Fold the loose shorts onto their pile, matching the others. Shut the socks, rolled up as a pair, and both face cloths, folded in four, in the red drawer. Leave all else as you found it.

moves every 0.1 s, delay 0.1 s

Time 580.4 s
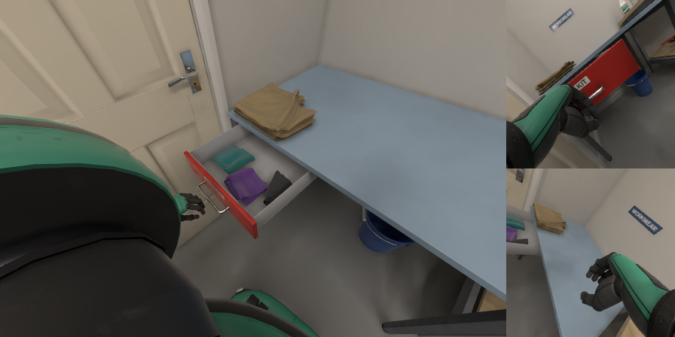C549 R597547270500596526504474596030t515524624i521569625m504569625r487570622l472572609e602526151 L441654333545586525426552457013t515467625i521439625m504439625r488439622l472436609e411587242 E538544

hold
hold
hold
L502500503
L504501506
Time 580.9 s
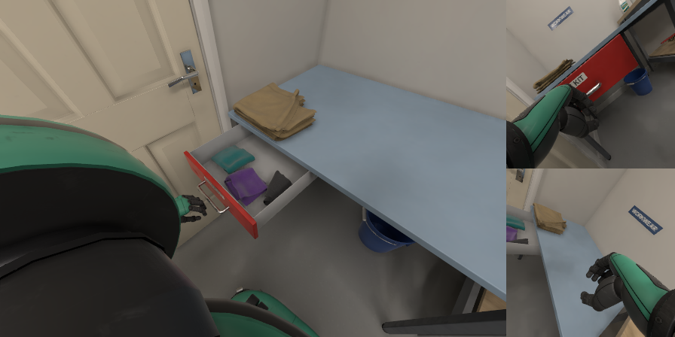C549 R597547270500597526504474596030t515524624i521569625m504569625r487570622l472572609e602526151 L441655333545586525425551457013t515467625i521439625m504439625r488439622l472436609e411587242 E538544

L506501506
L506500505
L506499504
L506499505
L506500505
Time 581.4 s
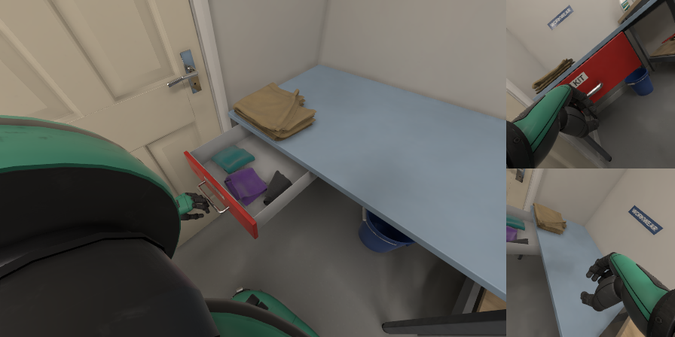C549 R597547270500597526504474596030t515524624i521569625m504569625r487570622l472572609e602526151 L444655336545586525425551457013t515467625i521439625m504439625r488439622l472436609e412588244 E538544

L506500506
L506500506
L506500506
L507500506m500498501
L508500507r500499500
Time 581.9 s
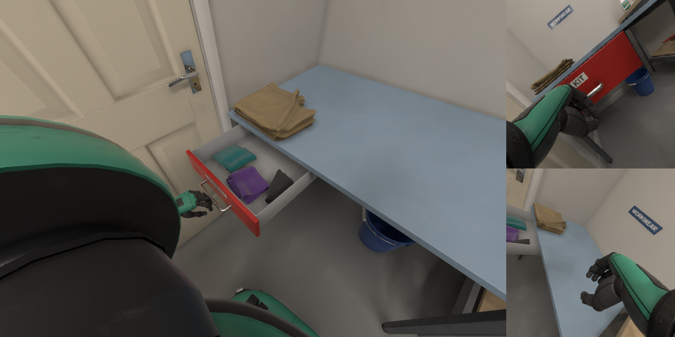C549 R597547270500596526504474596030t515524624i521569625m504569625r487570622l472572609e602526151 L446655338545586526426551457013t515467625i521439625m504440625r488439622l472436609e413589245 E538544

L508500508500501500500
L509500508
L510500509
L511500509m500497501r499498500
L512500510
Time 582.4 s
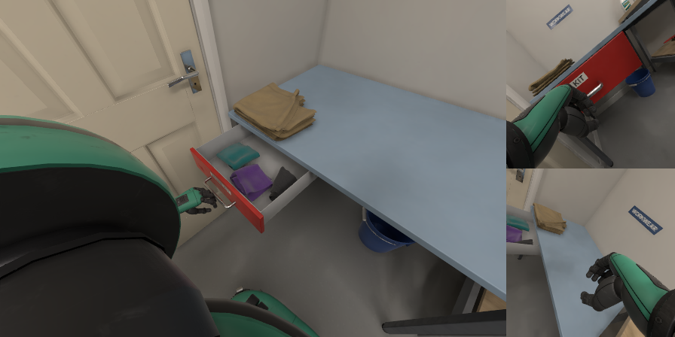C549 R597547270501596526504474596030t515524624i521569625m504569625r487570622l472572609e602526151 L450655342545586525425552458013t515467625i521439625m504440625r488439621l472436609e413590248 E538544

L513500511e499502509
L514500513r500498501
L515500513
L516499514
L516499514m500498501
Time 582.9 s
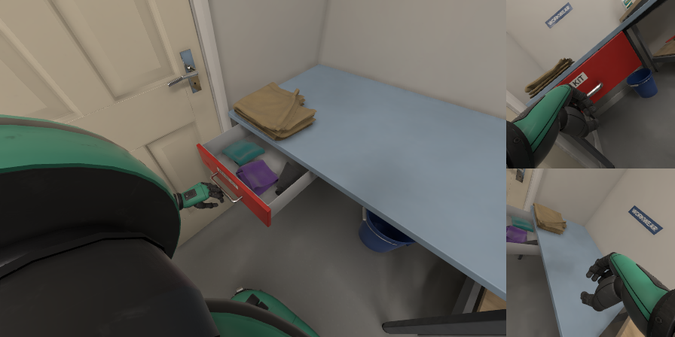C549 R597547270501596526504474596030t515524624i521569625m504569625r487570622l472572609e602526151 L457655347545586525425552458013t515467625i521439625m504439625r487439622l472436609e414592253 E538544

L516499514
L516500514
L516500514
L517500514
L517500514
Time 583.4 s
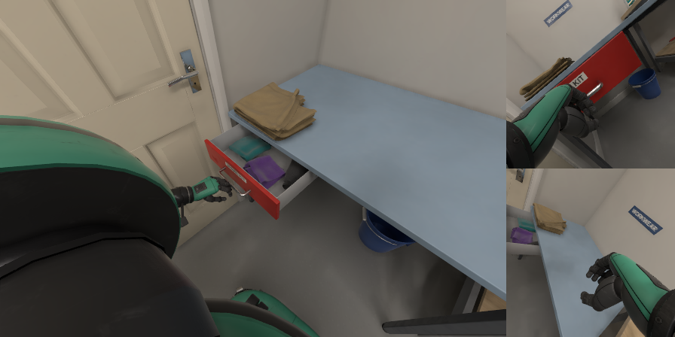C549 R597547270501596526504474596030t515524624i521569625m504569625r487570622l472572609e602526151 L464655354545586525425552458014t515467625i521439625m504439626r487439622l472436609e417594259 E538544

L516500514m500498500
L516500513
L516499514
L516499514
L516499514
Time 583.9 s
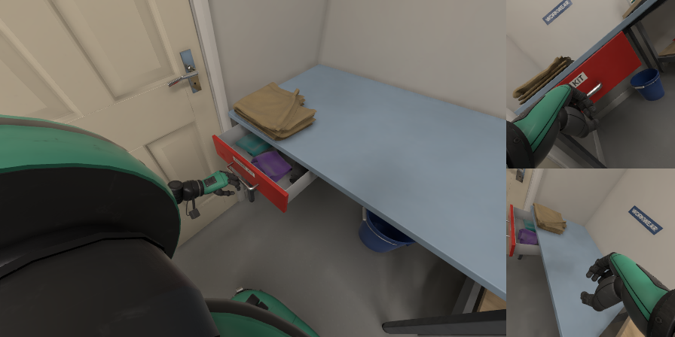C549 R597547270501596526504474596030t515524624i521569625m504569625r487570622l472572609e602526151 L472655361545586525425552458013t515467625i521439625m504439625r487439622l472436609e420596265 E538544

L516499514e504501515
L516500514
L516500513
L516500513
L515500512
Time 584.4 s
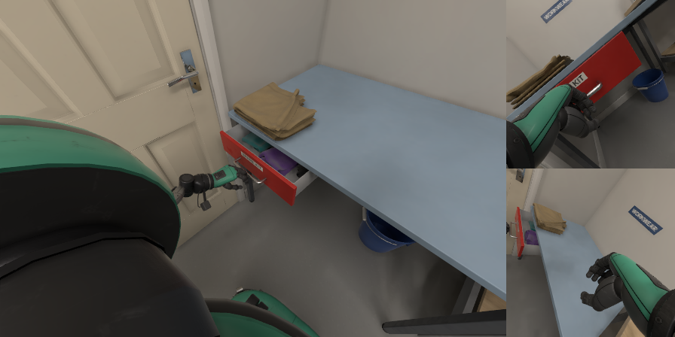C549 R597547270501596526504474596030t515524624i521569625m504569625r487570622l472572609e602526151 L479655367545586525425552458013t515467625i521439625m504439625r487439622l472436609e423597272 E538544

L514499512
L513499511
L512499511m499498501
L512500510
L511500509
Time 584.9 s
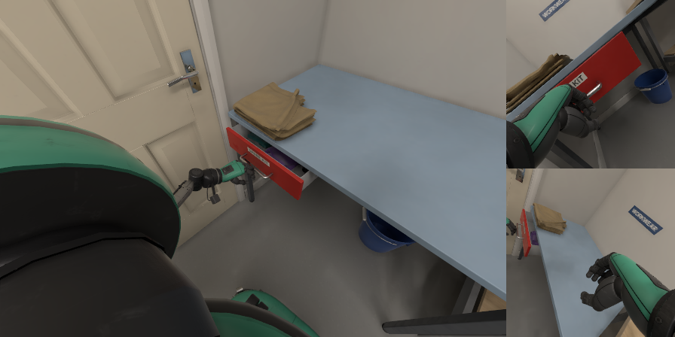C549 R597547270501597526504474596030t515524624i521569625m504569625r487570622l472572609e602526151 L485655373545586525425552458013t515467625i521439625m504439625r487439622l472436609e427598277 E538544

L509500508
L508500507
L507500506
L507500506
L506500505m500498500
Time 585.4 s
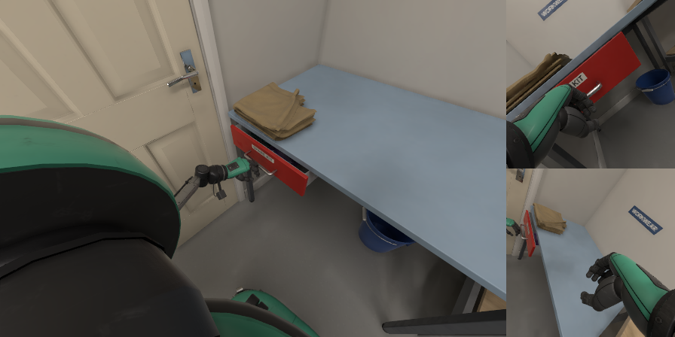C549 R597547270501596526504474596030t515524624i521569625m504569625r487570622l472572609e602526151 L489655376545586525425552458013t515467625i521439625m503439626r487438622l472436609e429598281 E538544

L505500504m501498500
L503500503
hold
Lm500498501
hold
